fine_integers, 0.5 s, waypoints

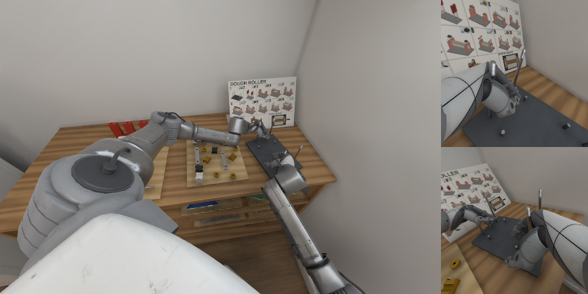R 649 135 83, 24 67 -70, 94 -35 -1, 49, tips 13 18 134, 24 82 136, 6 84 136, -11 84 132. L 797 220 69, 22 -69 -69, -95 -31 1, 0, tips 19 -48 127, 22 -55 135, 7 -48 132, -11 -55 131. Base. Head 36 47. Camera 122 48 690, 55 40 -73, 59 -81 0
64922,13507,8335,-20924,-14521,-8684,4893,1324,1792,13383,2443,8222,13564,642,8389,13557,-1113,8443,13159,79715,22015,6869,20513,-14799,8657,0,1876,-4807,12738,2203,-5460,13501,673,-4779,13159,-1145,-5545,13135,0,0,0,6300,8191

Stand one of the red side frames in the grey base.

66040,12006,11470,-20977,-14748,-8712,4885,1307,1728,13399,2532,8323,13551,643,8401,13561,-1116,8427,13156,78787,22799,11324,20583,-14821,8678,2723,1475,-2799,13251,2604,-7298,13713,572,-6972,13551,-1147,-7072,13125,-45,-4,-4,6281,8191
